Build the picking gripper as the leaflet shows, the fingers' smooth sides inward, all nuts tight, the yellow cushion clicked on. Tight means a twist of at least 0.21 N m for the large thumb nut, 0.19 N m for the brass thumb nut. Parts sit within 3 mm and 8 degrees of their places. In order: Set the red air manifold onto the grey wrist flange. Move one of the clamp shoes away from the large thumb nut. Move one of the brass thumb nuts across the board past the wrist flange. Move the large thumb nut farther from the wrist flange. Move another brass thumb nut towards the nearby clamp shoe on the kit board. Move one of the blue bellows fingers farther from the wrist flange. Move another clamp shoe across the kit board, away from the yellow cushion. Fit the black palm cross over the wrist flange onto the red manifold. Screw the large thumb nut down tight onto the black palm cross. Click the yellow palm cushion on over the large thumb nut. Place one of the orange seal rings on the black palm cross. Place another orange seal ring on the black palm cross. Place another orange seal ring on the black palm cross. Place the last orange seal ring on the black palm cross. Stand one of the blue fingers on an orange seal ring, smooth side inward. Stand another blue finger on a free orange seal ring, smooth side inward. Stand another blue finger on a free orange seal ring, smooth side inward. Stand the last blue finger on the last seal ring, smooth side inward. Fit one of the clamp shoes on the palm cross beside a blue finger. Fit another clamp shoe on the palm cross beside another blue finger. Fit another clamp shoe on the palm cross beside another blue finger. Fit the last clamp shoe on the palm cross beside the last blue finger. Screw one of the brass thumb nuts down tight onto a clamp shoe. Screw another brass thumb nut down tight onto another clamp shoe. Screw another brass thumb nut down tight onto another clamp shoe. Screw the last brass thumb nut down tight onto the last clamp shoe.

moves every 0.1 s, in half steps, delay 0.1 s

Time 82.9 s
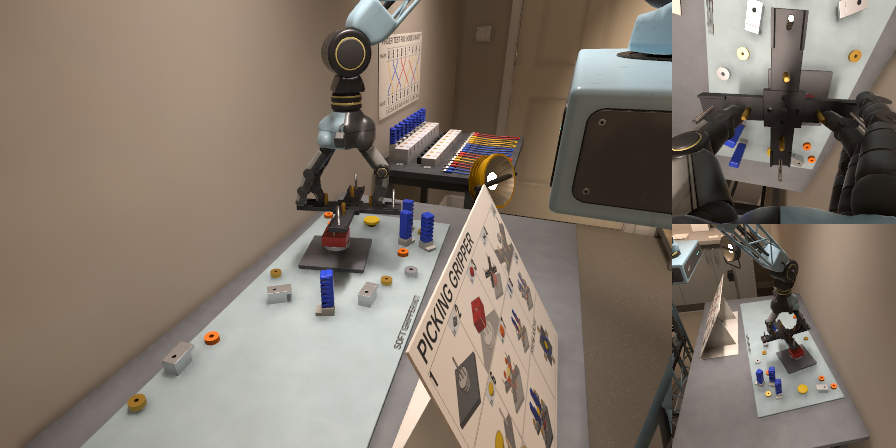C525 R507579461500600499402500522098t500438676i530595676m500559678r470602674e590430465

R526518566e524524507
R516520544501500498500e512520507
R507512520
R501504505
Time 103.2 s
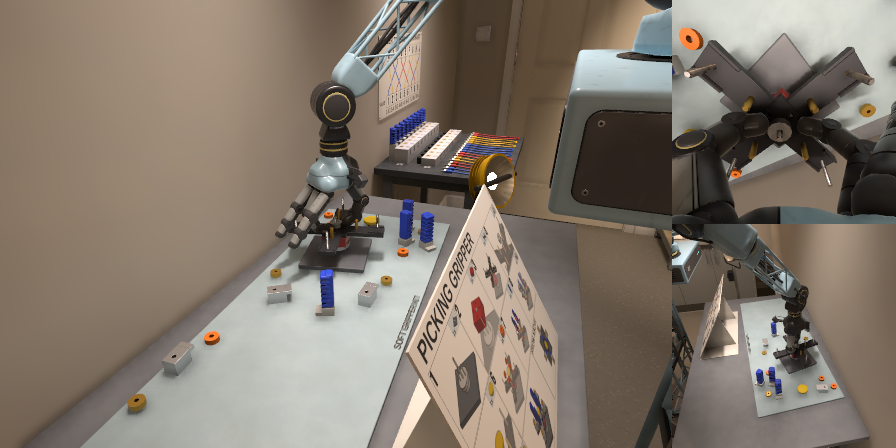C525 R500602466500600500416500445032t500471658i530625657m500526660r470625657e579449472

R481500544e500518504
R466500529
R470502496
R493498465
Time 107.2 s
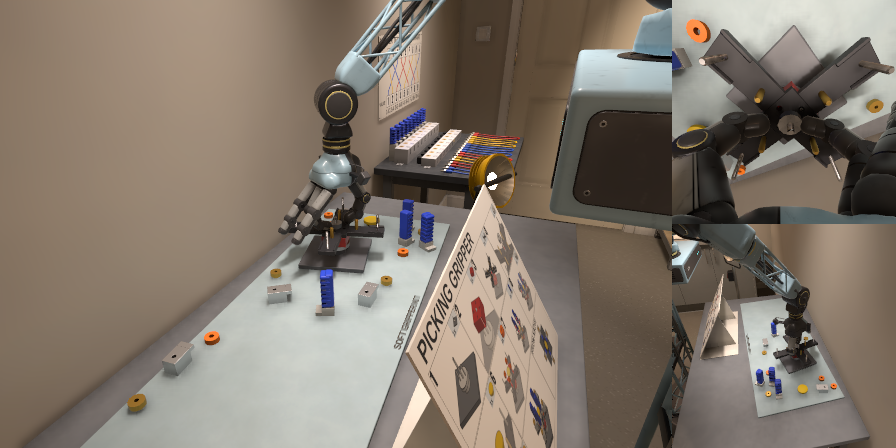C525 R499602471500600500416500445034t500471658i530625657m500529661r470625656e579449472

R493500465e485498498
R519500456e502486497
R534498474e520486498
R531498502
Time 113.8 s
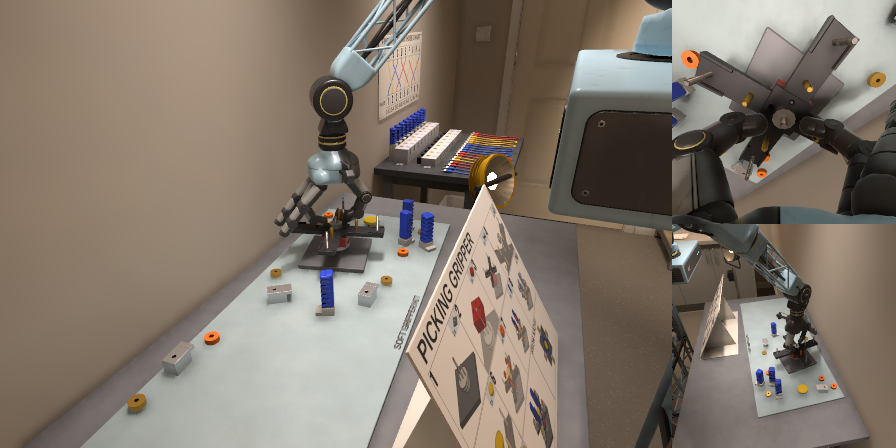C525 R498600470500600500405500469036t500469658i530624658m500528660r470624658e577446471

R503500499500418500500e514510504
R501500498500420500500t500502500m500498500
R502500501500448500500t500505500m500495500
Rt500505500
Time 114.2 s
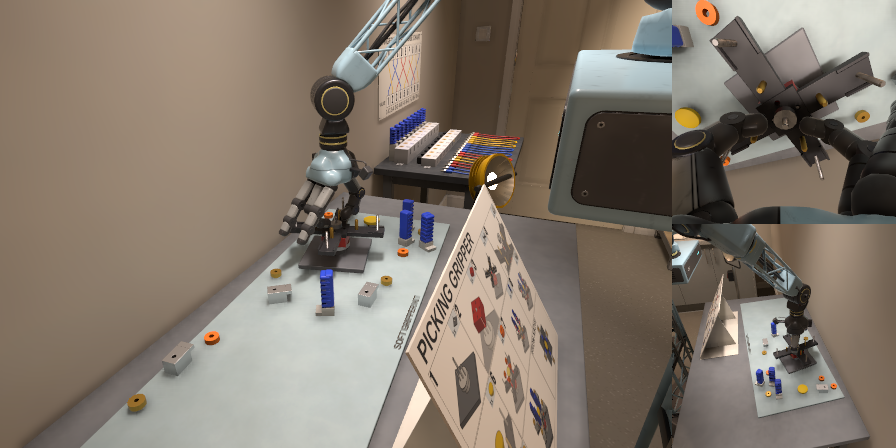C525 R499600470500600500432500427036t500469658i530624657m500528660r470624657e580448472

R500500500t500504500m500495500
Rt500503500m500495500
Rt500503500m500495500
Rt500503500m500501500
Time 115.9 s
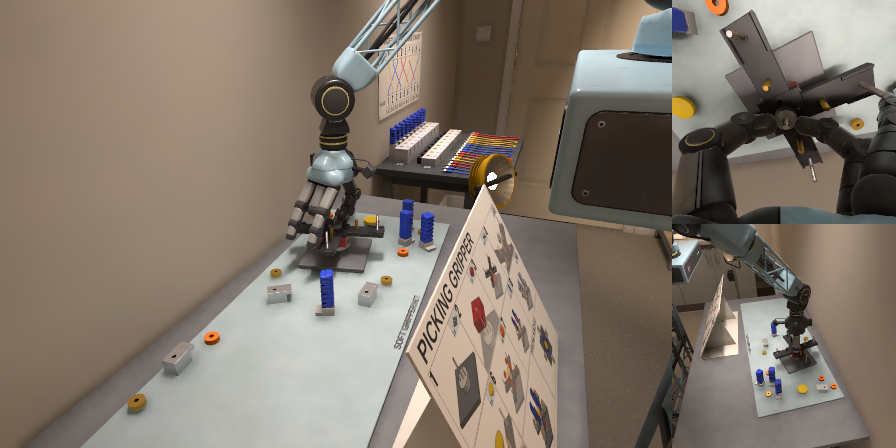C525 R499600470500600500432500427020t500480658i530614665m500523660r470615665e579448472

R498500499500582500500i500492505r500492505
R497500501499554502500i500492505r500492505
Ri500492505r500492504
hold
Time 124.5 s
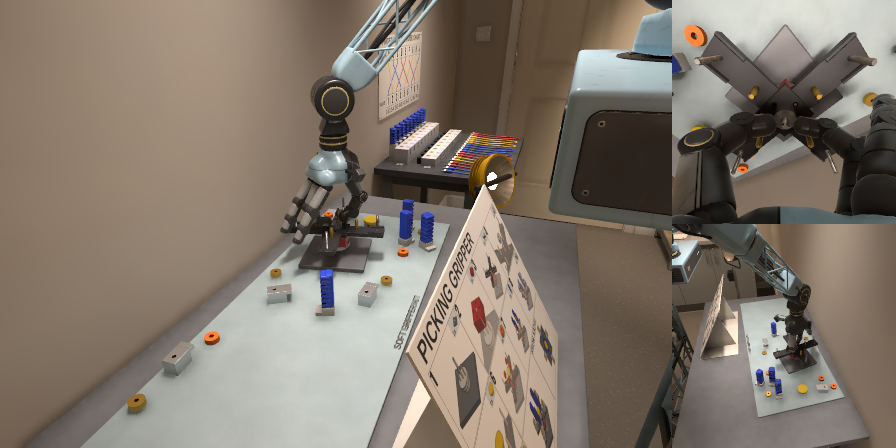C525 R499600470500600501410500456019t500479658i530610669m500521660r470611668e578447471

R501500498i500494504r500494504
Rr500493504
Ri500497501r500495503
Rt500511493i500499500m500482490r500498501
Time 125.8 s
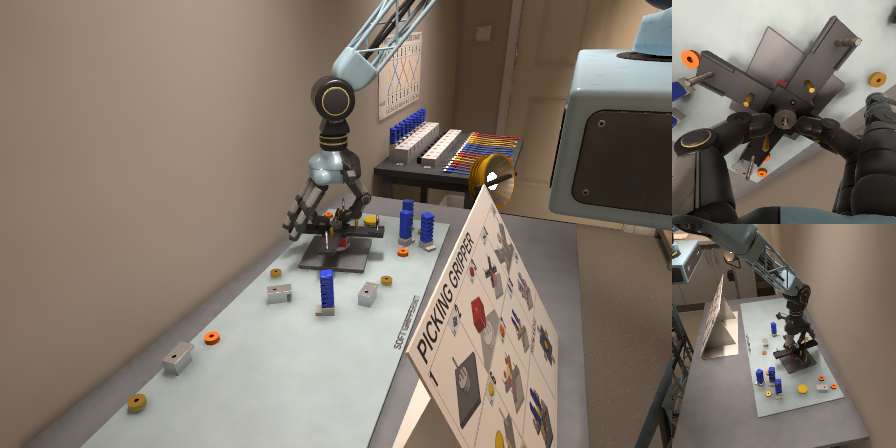C525 R499600470500600501405500470028t500474658i530606671m500526660r470608670e578446471

Ri500513490r500509493
Rr500511491
Rt500499500i500505495
Ri500503497r500506495
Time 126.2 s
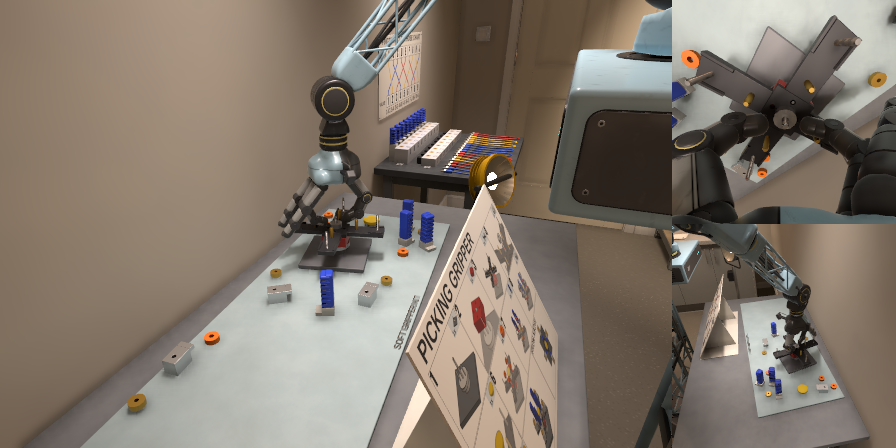C525 R499600470500600501405500470036t500470658i530621660m500529660r470618662e577446471

R500500500500496500500i500503497
R500500500500470500500i500503497
R500500500500440500500e510510503
R500500500500424500500i500503497
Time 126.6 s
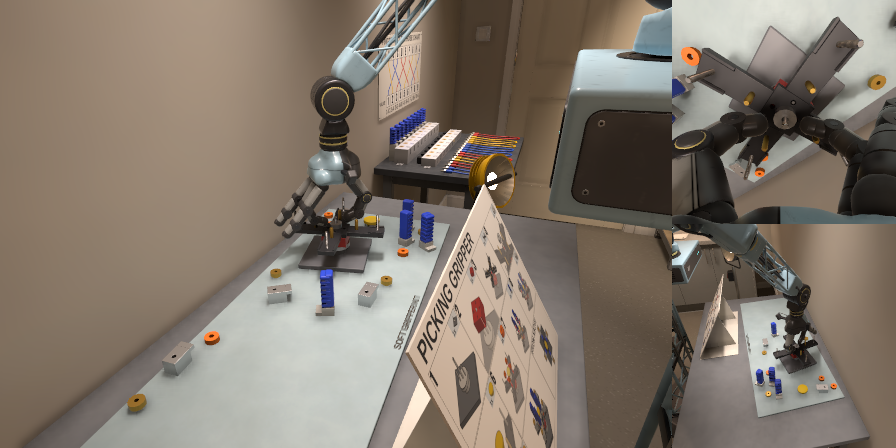C525 R499600470500600500407500463036t500469658i530621660m500529660r470624657e578446471

R500500500500428500500t500502500i500505496m500498500e510512503
R500500500500454500500t500505500m500495500
R500500500500482500500m500495500
Rt500504500m500495500
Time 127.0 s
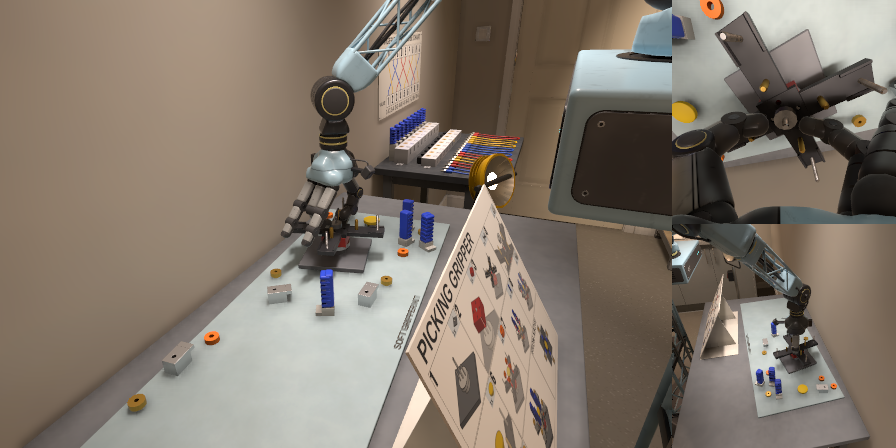C525 R499600470500600500434500425033t500471658i530623659m500527660r470624657e580449472

Rt500503500m500495500
Rm500495500
Rt500503500m500500499
Rt500504500m500500499
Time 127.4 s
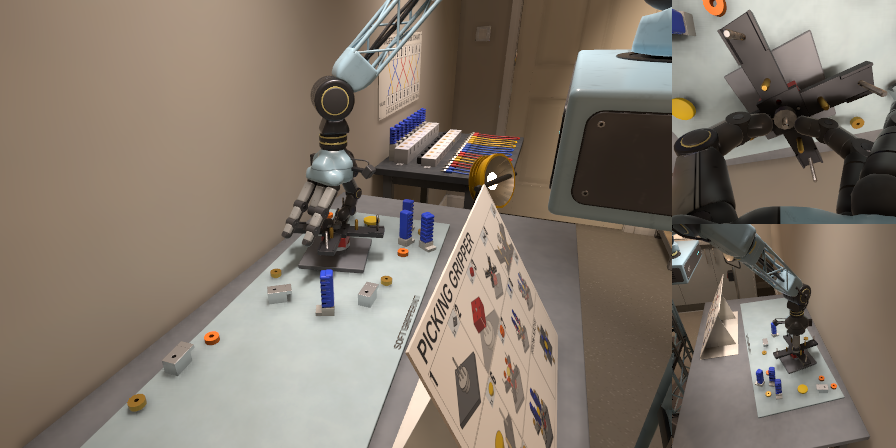C525 R498600470500600500435500424024t500475658i530625657m500522661r470624657e580448472

hold
Rt500504500
Rt500504500
hold
Rt500503497i500498502m500491496r500499501
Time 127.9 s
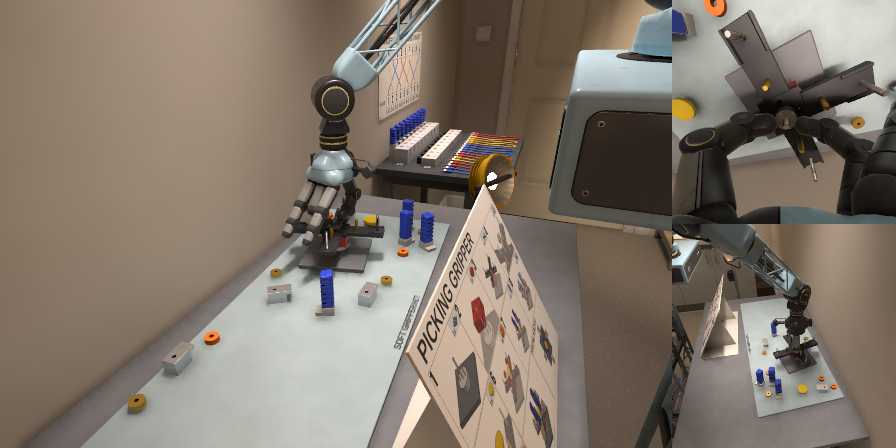C525 R499600470500600500435500424021t500480659i530625657m500524660r470624657e580448472

Rt500508494i500495505m500481491r500495504
R499500497500504500500t500513491i500492506m500474486r500491507
R500500500500530500500i500492507m500475486e500498500
R500500500500560500500t500515491i500492506m500475486r500492506
R500500500500576500500i500492506r500492505e492492498
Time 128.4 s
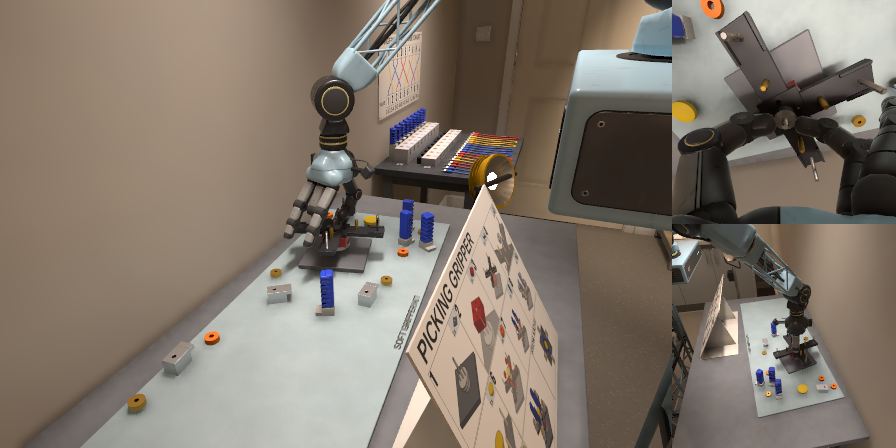C525 R499600470500600500429500429021t500479658i530617663m500523660r470617663e579448472

R500500500500574500500i500492505r500492505
R501500498500548500500i500492505r500492505
R501500498500520500500i500492505r500492505
R501500498i500492504r500492505
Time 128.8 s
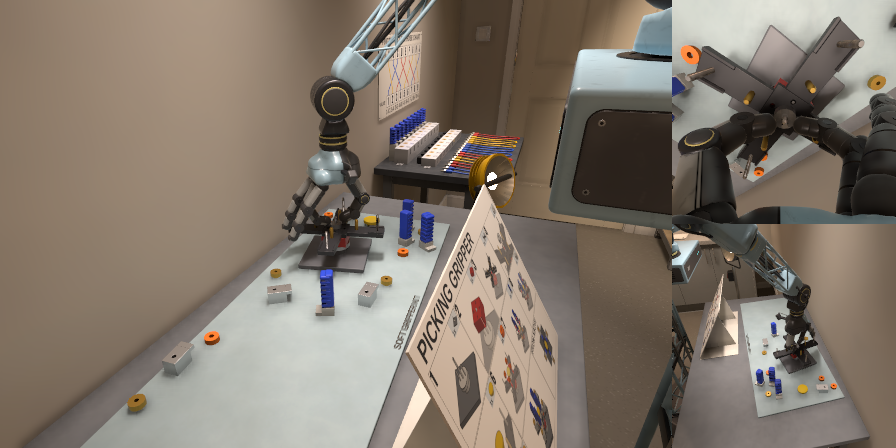C525 R499600470500600501405500468019t500479659i530607670m500521660r470607670e577446471

Rr500492504
Rt500512493i500498501m500482490r500494503
R501500498t500504498i500503499m500493497r500499501
R501498498t500499500i500504498m500501500r500501499
hold
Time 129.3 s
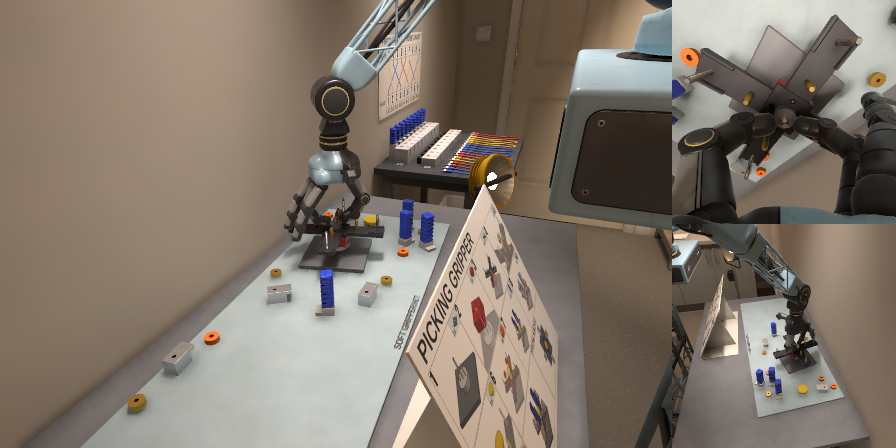C525 R499600470500600501405500469019t500479659i530601674m500521660r470604672e577446471

Rt500498500
R500498500t500498500m500502500
R500494500t500496500m500504500
R500474500t500492500i500507496m500507500r500507496
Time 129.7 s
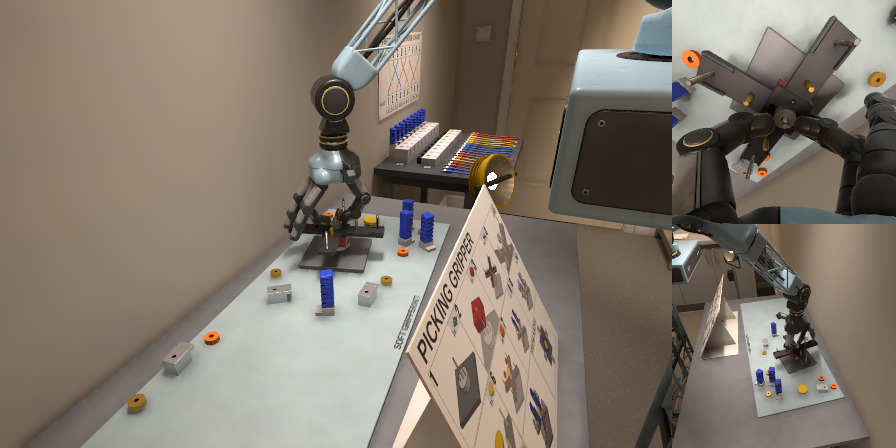C525 R499599470500600501405500470022t500477659i530604672m500523660r470605671e577446471

R500452500i500514491r500513492e517470491
R500436500i500515489m500503500r500515490e523460488
R503436502498504499500t500500499i500512491m500499500r500511491e524458487
R509444517498518499500t500497500i500508493m500501500r500507494e524460487
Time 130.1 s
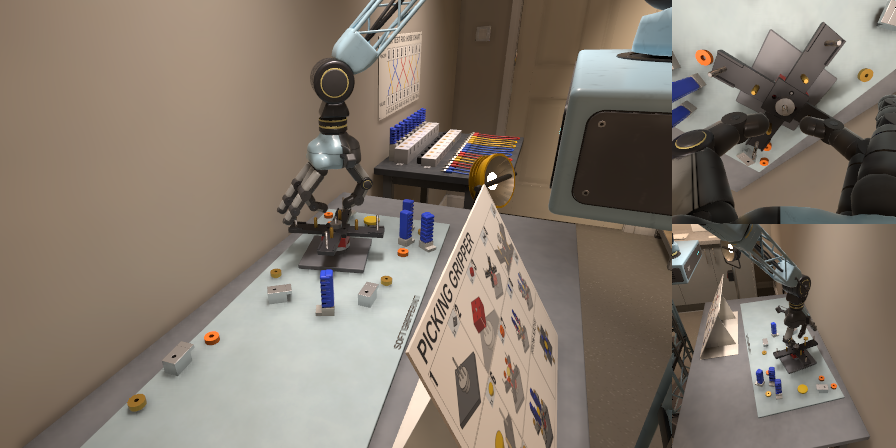C525 R499589470500600501404500470035t500470658i530617663m500529660r470618662e580440469

R518460532498538499500t500494500i500505496m500505500e525470489
R531476553500562500500t500491503m500508503r500503498e530478492
R542490570500582500500i500504496e529486494
R549506578497590501500i500502498m500504502e524496498
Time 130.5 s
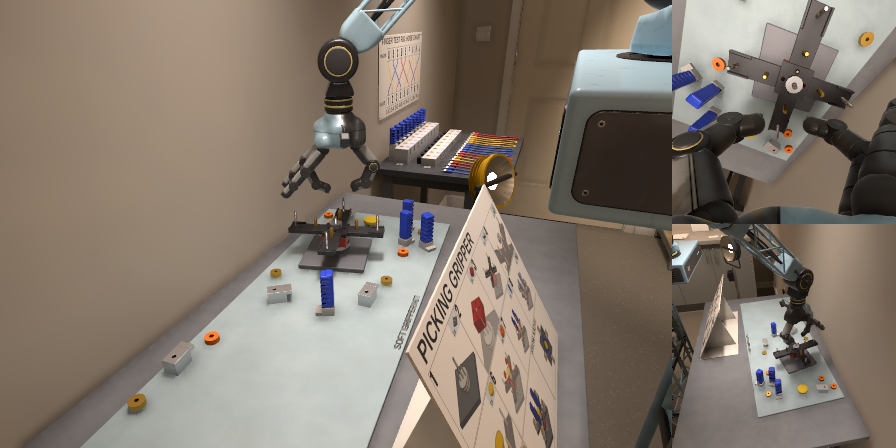C525 R503582478500600501400500503046t500464659i530623659m500534662r470625657e585433467

R549518578497592501500i500502498e520506502
R546532579500592500500i500503497e512516507
R549544578500592500500e506526510
R547558577500590500500e499534513
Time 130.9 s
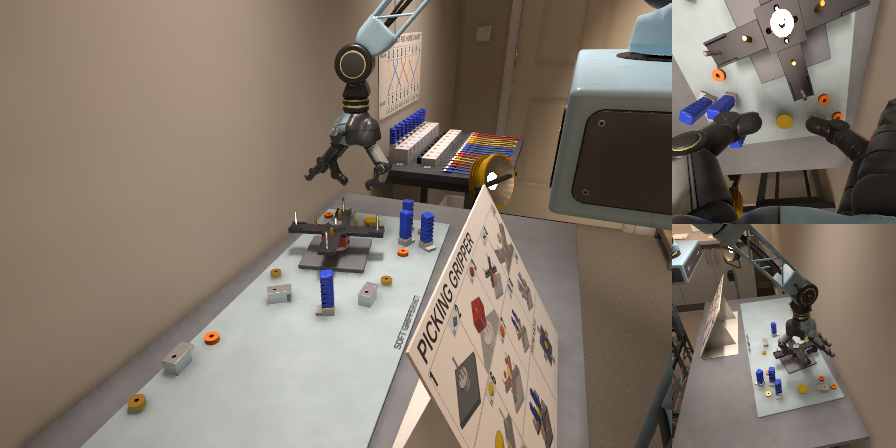C525 R513586494500600500423500564051t500462661i530623659m500536663r470625657e589434467

R545568576500588500500e495544516
R538574562502572501500e490550517
R527572544502552501500e488552516
R514564523503528499500e486544512
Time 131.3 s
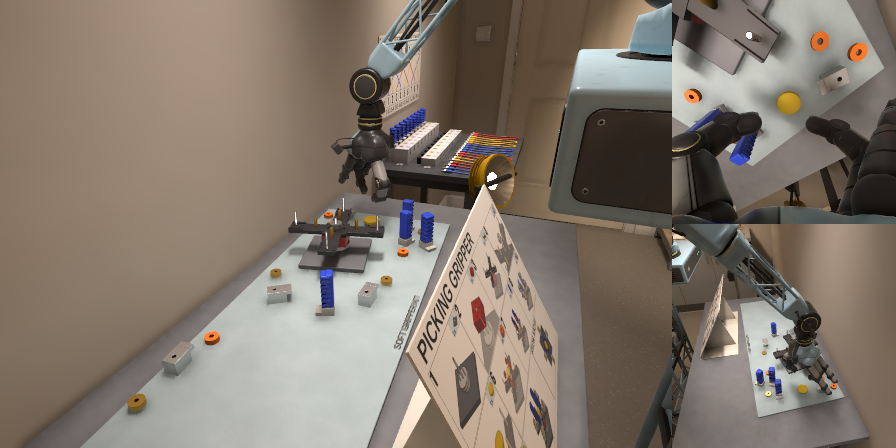C525 R522600508499600499470501595051t500461661i530622659m500536663r470624657e589443470

R505552508e485536510
R498530499e488518504
R499510497502498501500e495504501
R500500500
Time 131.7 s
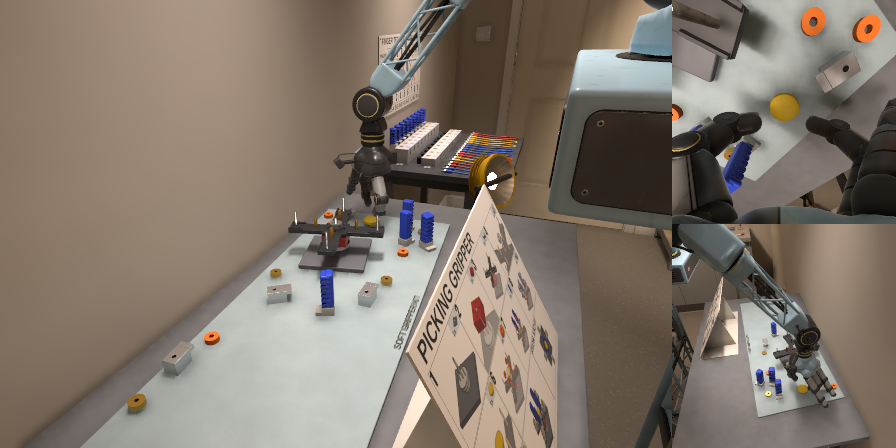C525 R523609510500600500478500598051t500461661i530622659m500536663r470624657e587451473

hold
R500502500
R500518500
R500538500
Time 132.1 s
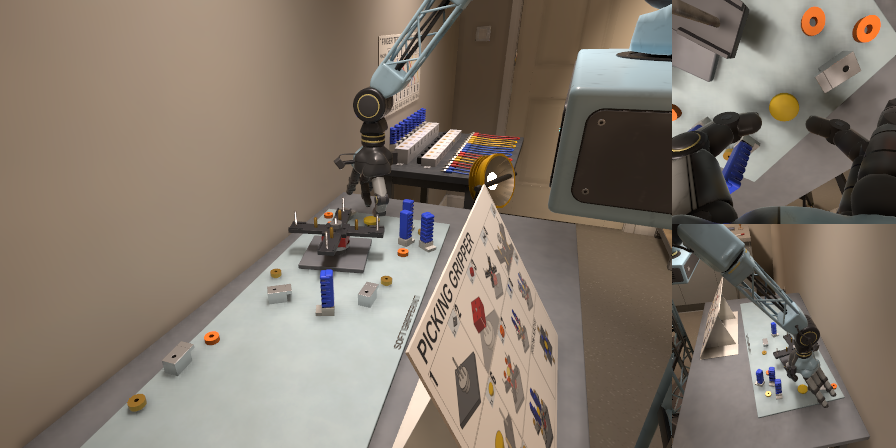C525 R523610510499600500478500598051t500461661i530622659m500536663r470624657e587451473

R500550500500498500500
R500548500
R500530500
hold
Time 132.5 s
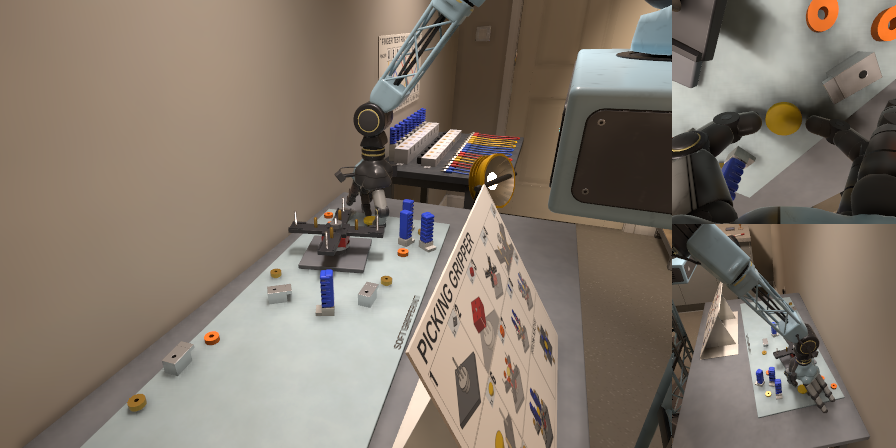C525 R523619510499600500477500597051t500461661i530622659m500536663r470624657e584458474

hold
Rt500502497i500502498m500499497
Rt500505497m500495497
hold
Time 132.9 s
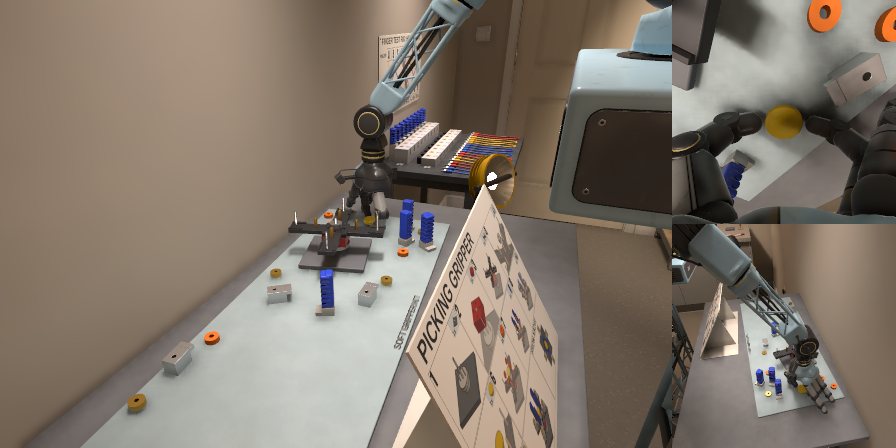C525 R523620510499600500477500597049t500463660i530622660m500535662r470624657e584459474

Ri500503497m500496499
Rm500495500
Rt500501500m500495500
Rt500503500m500495500
Rt500505499i500503497m500496498
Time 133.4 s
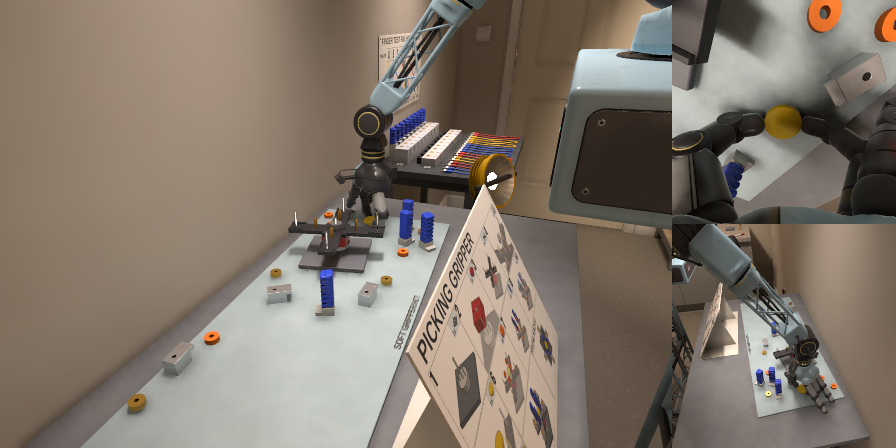C525 R523620510499600500477500597039t500466658i530621660m500529661r470624657e584459474

Rt500511497i500500499m500487494r500497503
Rt500516494i500497503m500478489r500493506
R500496500t500516493i500494504m500476488r500491508
R500478500t500516493i500494504m500476488r500492506e508488498
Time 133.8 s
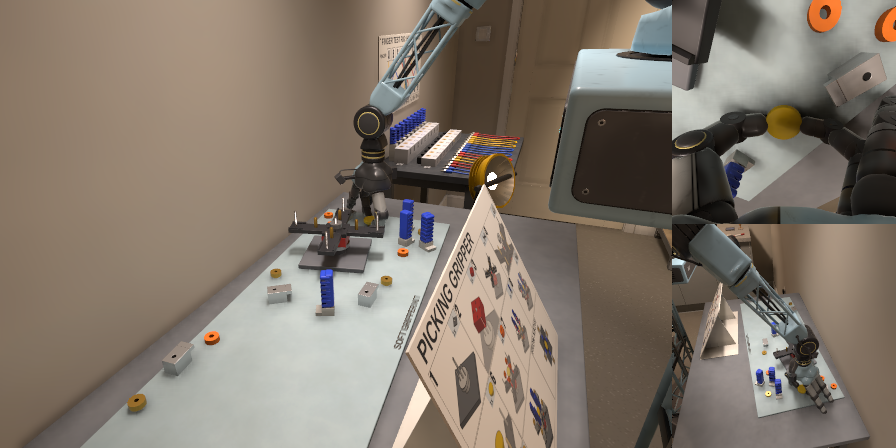C525 R523620510499600500477500597034t500470657i530617664m500527659r470620661e584459474

R500456500t500515494i500493505r500491506e510470494
R500436500i500492505r500494504e515454490
R498424496500498500500i500492505e517444487
R491416483498496499500i500493504r500502499e515436483
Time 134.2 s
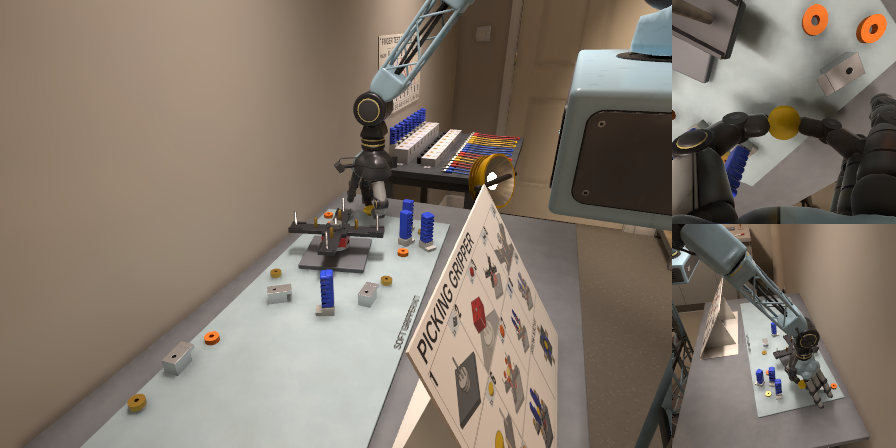C525 R523610510499600500477499597030t500472657i530607670m500526659r470605672e586453473

R480412467498492499500i500493504e505430480
R466418445498486499500e493430477
R456426429498482499500e482434475
R451442422498480499500i500497501e474444477
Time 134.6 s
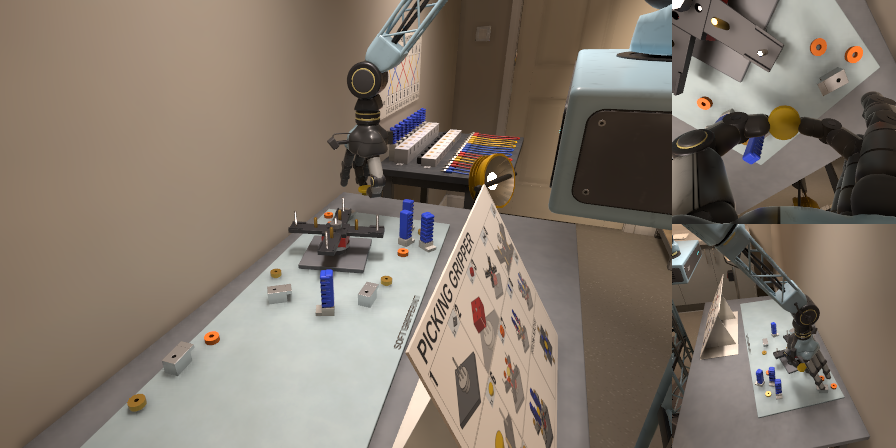C525 R518593502499600500470500595030t500472657i530600674m500526659r470607671e587438469

R452458420500480500500e469456482
R450476419500480500500i500498501e464470486
R450488419498478499500i500497501e461480488
R452498420498478499500e457488491
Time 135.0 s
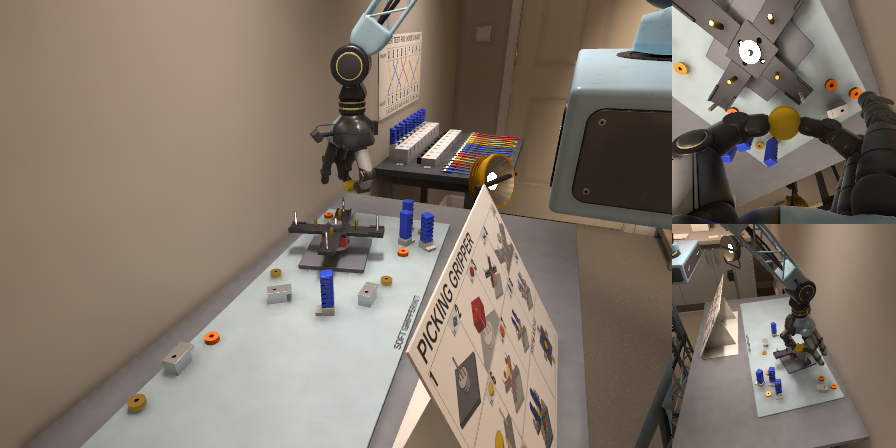C525 R508585485500600501457499590030t500472657i530597675m500526659r470607671e580428464

R453502423498480499500e454492491
R461506437497484501500e459498494
R472506453497490501500e470500496
R487504476500494500500e487502499
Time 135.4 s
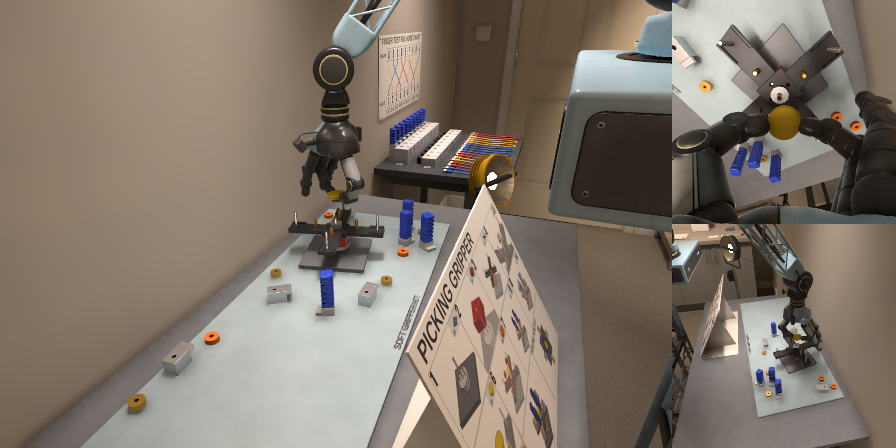C525 R499586471500600500445500583030t500472657i530595676m500526659r470607671e571426462

R496502491500498500500e497502501
Re502502501
hold
R500502500
